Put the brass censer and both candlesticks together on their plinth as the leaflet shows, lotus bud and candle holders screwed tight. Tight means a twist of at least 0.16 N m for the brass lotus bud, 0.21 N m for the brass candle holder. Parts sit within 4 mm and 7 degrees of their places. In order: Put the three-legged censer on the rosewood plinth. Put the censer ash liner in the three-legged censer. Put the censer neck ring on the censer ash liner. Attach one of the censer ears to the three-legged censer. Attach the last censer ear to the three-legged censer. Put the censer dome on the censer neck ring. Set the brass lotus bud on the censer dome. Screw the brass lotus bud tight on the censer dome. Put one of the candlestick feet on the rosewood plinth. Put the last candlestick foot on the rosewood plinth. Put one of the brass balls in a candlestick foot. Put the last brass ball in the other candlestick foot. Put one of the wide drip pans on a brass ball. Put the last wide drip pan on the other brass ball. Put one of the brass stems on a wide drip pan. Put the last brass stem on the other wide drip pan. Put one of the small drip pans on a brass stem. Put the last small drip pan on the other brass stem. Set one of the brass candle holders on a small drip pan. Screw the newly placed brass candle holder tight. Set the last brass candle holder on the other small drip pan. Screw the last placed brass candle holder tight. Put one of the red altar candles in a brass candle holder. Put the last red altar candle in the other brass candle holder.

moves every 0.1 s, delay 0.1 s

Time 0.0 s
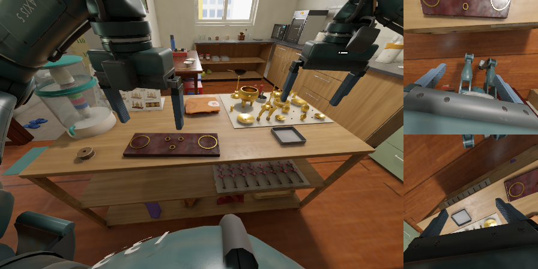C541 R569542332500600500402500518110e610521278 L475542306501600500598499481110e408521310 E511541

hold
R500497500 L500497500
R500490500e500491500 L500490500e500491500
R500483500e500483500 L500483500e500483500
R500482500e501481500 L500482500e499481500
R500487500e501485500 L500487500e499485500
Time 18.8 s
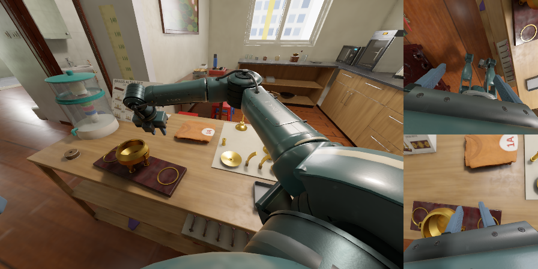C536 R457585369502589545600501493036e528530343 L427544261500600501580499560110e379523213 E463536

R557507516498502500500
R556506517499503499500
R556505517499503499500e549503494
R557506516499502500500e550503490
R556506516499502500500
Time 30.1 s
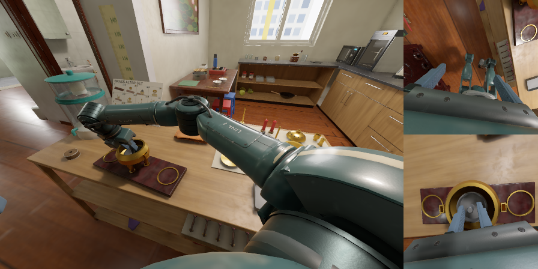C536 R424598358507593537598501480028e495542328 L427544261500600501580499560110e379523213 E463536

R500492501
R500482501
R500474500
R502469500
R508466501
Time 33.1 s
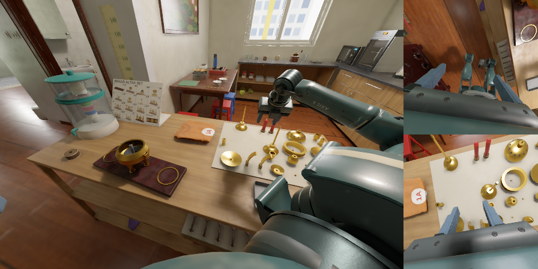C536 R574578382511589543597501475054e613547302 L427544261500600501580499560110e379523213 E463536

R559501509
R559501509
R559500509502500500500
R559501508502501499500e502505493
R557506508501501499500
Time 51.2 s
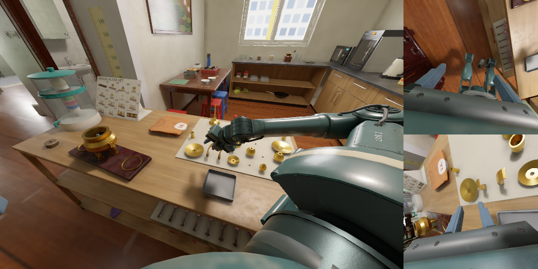C536 R511597364459572555577560479034e605543314 L427544261500600501580499560110e379524213 E463536

R549506503502500510500
R536504502502501508500
R523503501501501505500
R511501501
hold
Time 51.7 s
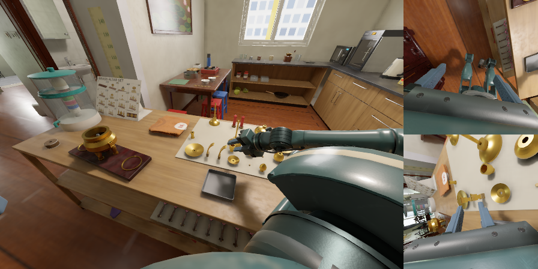C536 R533600365448563558566573481034e617538290 L427544261500600501580499560110e379524213 E463536

R500500500
hold
hold
hold
R499501500
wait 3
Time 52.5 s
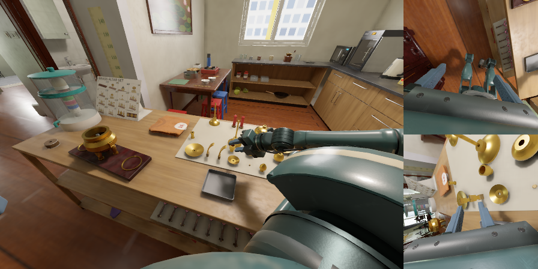C536 R534600365448563557566573480034e617537290 L427544261500600501580499560110e379524213 E463536

R496503504
R493506508
R490511512
R488515514
R488514513
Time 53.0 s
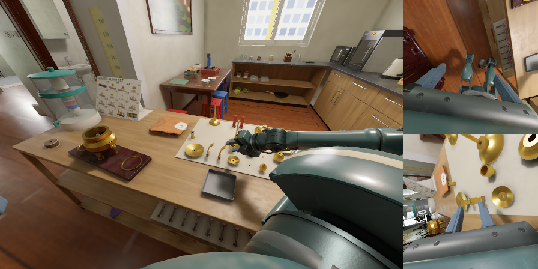C536 R530604370448563558566573480034e616540295 L427544261500600501580499560110e379524213 E463536

R490512511500501500500
R493509509
R495506506
R497503503
hold
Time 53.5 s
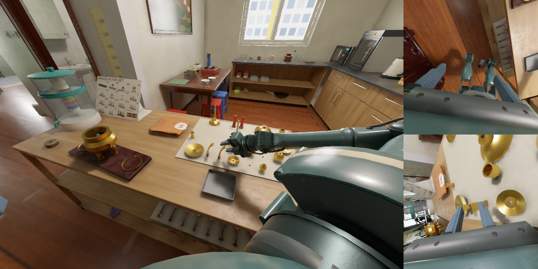C536 R526609375448563558565573480034e612544304 L427544261500600501580499560110e379524213 E463536

hold
R500500500500500500466
hold
hold
hold
hold
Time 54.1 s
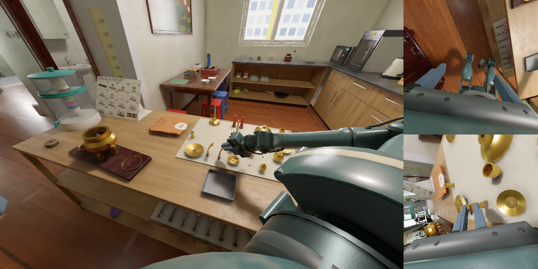C536 R526609375448563558565573480010e612544304 L427544261500600501580499560110e379524213 E463536

hold
hold
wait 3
R500493499
R500485499
R500480500
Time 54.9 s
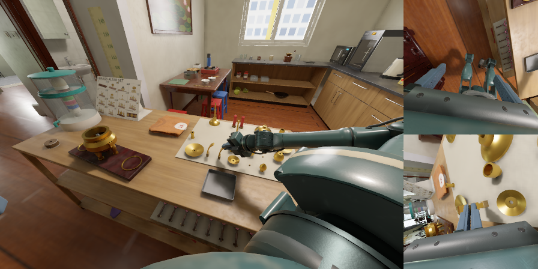C536 R526608375448563558565573480004e612544304 L427544261500600501580499560110e379524213 E463536

R500476500
R500465500
R497456500
R484458499
R469466498
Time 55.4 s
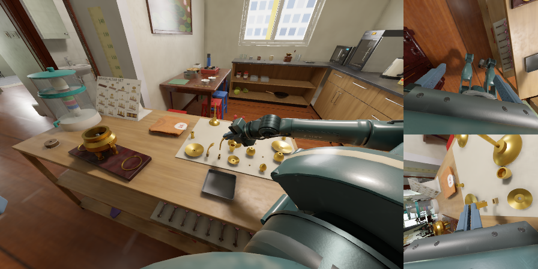C536 R525591374448563558566573480004e614541299 L427544261500600501580499560110e379524213 E463536

R454479497501501500500
R444491496500502500500
R440496496500502500500
R439497496
R440497495500501500500e449502546
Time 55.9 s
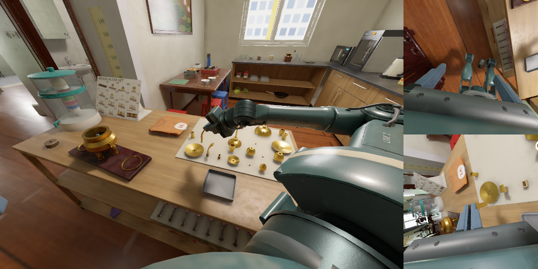C536 R500580372450563559565572478004e601543320 L427544261500600501580499560110e379523213 E463536

R441497495500501500500e444500540
R440496495501501500500e439499535
R440497495500501500500
R440496495500501500500
R440496495500501500500
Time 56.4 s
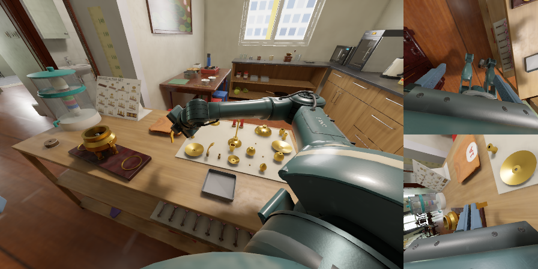C536 R466578369451563560565572476004e569543341 L427544261500600501580499560110e379523213 E463536

R441496495500502500500
R441497495e437497503
R440497495500501500500e438495498
R440496495e439496493
R440497495500501500500
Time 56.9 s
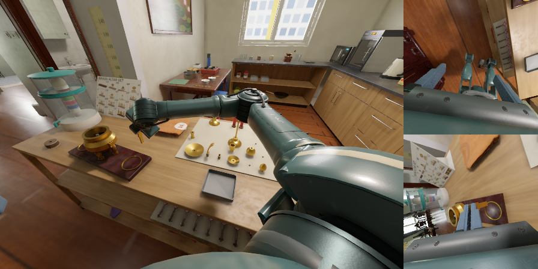C536 R433577366454564561565572474004e533543344 L427544261500600501580499560110e379523213 E463536

R440497495
R443497495501501500500
R447497496
R460497497500500501500
R476498499500500501500
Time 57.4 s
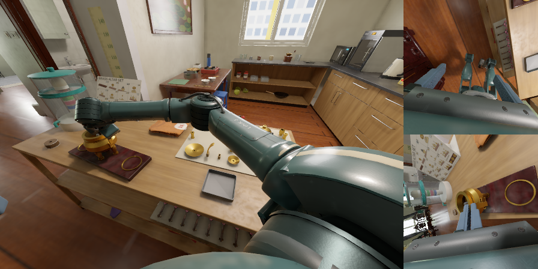C536 R401575362456565562565571472004e500543332 L427544261500600501580499560110e379524213 E463536

R489499501
hold
hold
hold
hold
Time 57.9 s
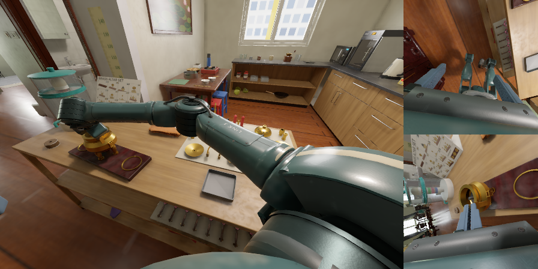C536 R394575362455565562564571472004e494543327 L427544261500600501580499560110e379524213 E463536

R502501505
R504502510499499500500
R506503514499497500500
R507504516499497500500
R505506511
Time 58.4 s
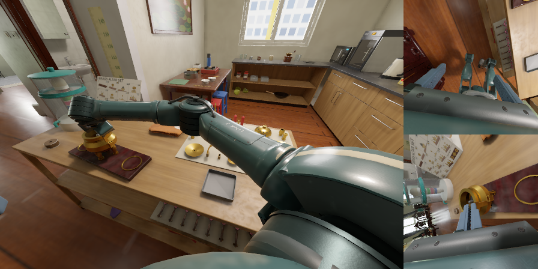C536 R396576367454565560565571473004e496544329 L427544261500600501580499560110e379524213 E463536

R502506505
R500504501
hold
hold
hold
R500502499500500501500
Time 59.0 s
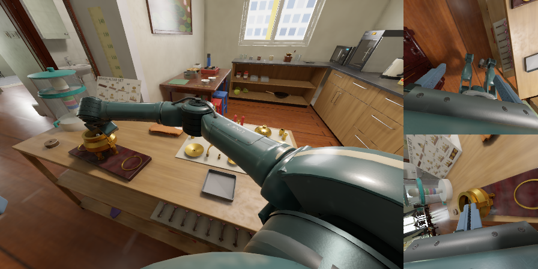C536 R397578369453566559565571473004e498545330 L427544261500600501580499560110e379524213 E463536

R500504499
R501505500
R500505500
R500506500
R501507500
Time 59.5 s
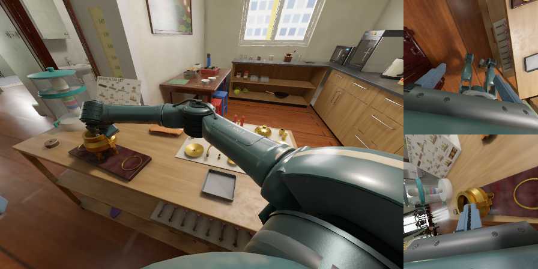C536 R397581369453565559564572473004e498546331 L427544261500600501580499560110e379524213 E463536

R501507500
R501507500
R501507500
R501506500
R501504500
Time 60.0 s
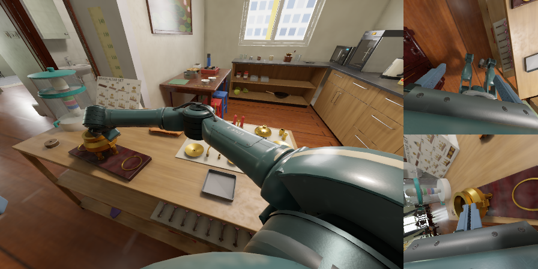C536 R397584369452565560564572473004e498548331 L427544261500600501580499560110e379524213 E463536

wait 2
R500503500499500499516
R500501500
hold
R500501500
hold
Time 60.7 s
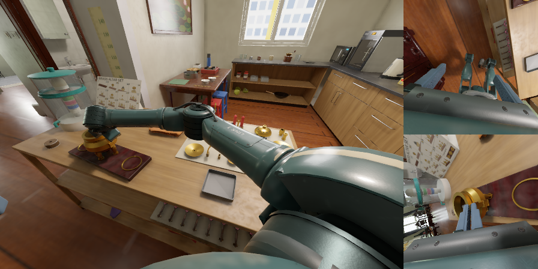C536 R397584369452565559564572473010e498548331 L427544261500600501580499560110e379524213 E463536

hold
hold
hold
R504494495
R508487491
R513478493e514486510 Le500500500
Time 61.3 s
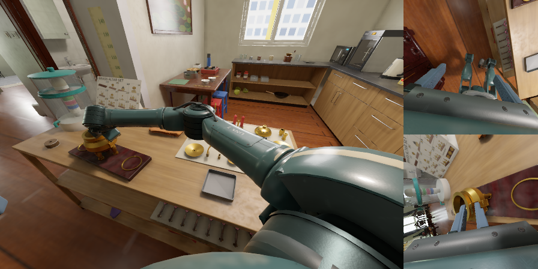C536 R397584368453565559565571473020e499548331 L427544261500600501580499560110e379524213 E463536

R519475497500499500514
R534488505
R549506512499499500500
R556516515499498500500
R556518514e558508515
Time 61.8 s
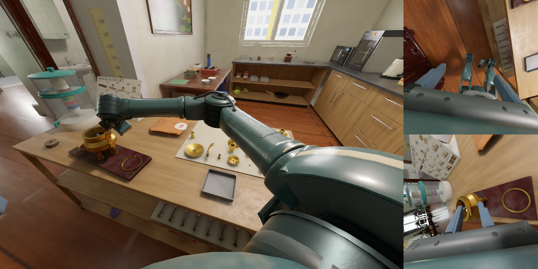C536 R413576369452565559565572474034e516544340 L427544261500600501580499560110e379524213 E463536

R557519514500498500500e558507510
R556518514499498500500e559507505
R554518513499498500500e557507500
R550515512e552505496
R537512509499499500500e538503495
